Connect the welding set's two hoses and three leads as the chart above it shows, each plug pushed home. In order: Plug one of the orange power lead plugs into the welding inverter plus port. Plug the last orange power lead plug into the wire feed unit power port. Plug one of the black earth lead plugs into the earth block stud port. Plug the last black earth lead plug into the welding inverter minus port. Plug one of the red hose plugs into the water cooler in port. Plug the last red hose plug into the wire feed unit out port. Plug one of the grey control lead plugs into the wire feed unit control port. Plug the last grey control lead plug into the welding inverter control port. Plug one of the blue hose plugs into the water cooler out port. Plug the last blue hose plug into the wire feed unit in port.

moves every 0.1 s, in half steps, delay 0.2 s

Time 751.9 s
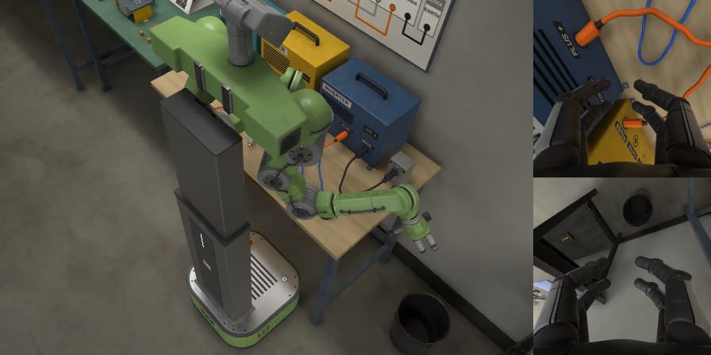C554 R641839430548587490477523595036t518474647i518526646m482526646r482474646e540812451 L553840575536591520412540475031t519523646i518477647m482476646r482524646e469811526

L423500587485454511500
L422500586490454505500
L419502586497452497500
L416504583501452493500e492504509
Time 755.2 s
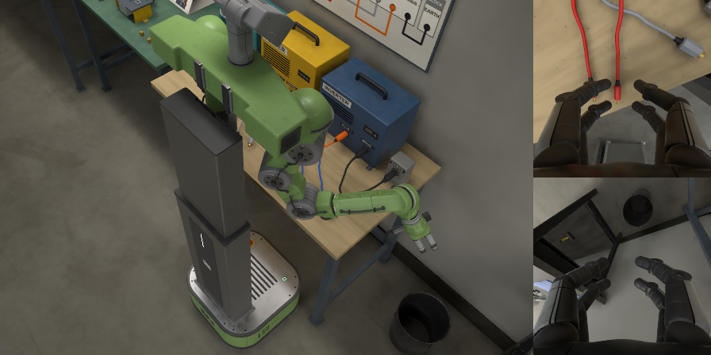C554 R641839430548587490477523595036t518474647i518526646m482526646r482474646e540811451 L455857596499600500524500403031t519523646i518477647m482476646r482523646e469808522

L490560505
L496544502
L499524499
hold
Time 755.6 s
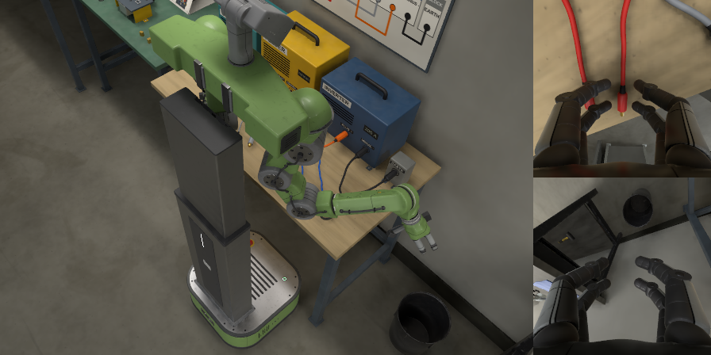C554 R641839430548587490477523595036t518474647i518526646m482526646r482474646e540811451 L452870598499600499523499403031t519523646i518477647m482476646r482523646e469812523

hold
hold
Lt500498500i500502500m500502500r500498500
Lt500496500i500504500m500505500r500496500
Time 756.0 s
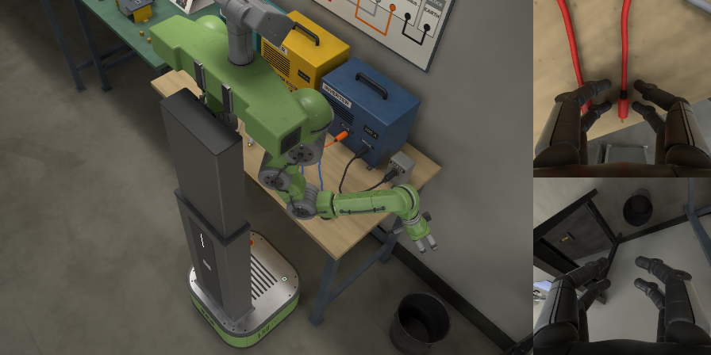C554 R641839430548587490477523595036t518474647i518526646m482526646r482474646e540811451 L452873598499600500523500403030t519523646i518477646m482477646r482523646e469813523

Lr500496500
Lt500496500i500504500m500505500r500496500
Lt500496500i500504500m500505500r500496500
Lt500496500i500504500m500505500r500496500
Lt500495500i500504500m500505500r500496500
